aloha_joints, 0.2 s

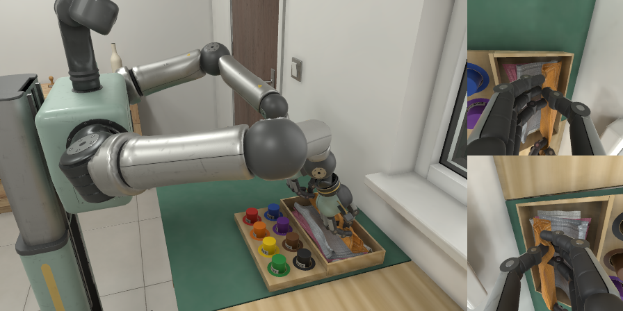R joints 110 37 -121 99 -57 -9 -29, 653 -219 95, 41 0 -91, -91 1 -41, 0, tips 0 -3 142, 23 2 144, 0 14 148, -23 2 144. L joints 106 2 -114 83 -65 -7 -9, 638 -34 101, 43 0 -91, 90 -1 43, 0, tips 0 3 142, 23 -10 143, 0 -13 148, -23 -2 144. Torso joints 676. Base. Camera 166 -887 721, 23 86 -46, 96 -27 -2
[1.850, 0.034, -1.984, 1.451, -1.132, -0.114, -0.157, 0.00, 0.000, 0.003, 0.142, 0.023, -0.010, 0.143, 0.000, -0.013, 0.148, -0.023, -0.002, 0.144, 1.915, 0.645, -2.109, 1.722, -0.997, -0.150, -0.514, 0.00, 0.000, -0.003, 0.142, 0.023, 0.002, 0.144, 0.000, 0.014, 0.148, -0.023, 0.002, 0.144, 0.676, 0.000, 0.000, 0.000]

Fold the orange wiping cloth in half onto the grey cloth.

[1.841, 0.037, -1.983, 1.476, -1.137, -0.124, -0.138, 0.00, 0.000, -0.007, 0.137, 0.023, -0.010, 0.143, 0.000, 0.001, 0.143, -0.023, 0.000, 0.143, 1.916, 0.667, -2.109, 1.769, -1.002, -0.175, -0.494, 0.00, 0.000, 0.007, 0.137, 0.023, 0.002, 0.144, 0.000, -0.001, 0.143, -0.023, 0.001, 0.143, 0.676, 0.000, 0.000, 0.000]
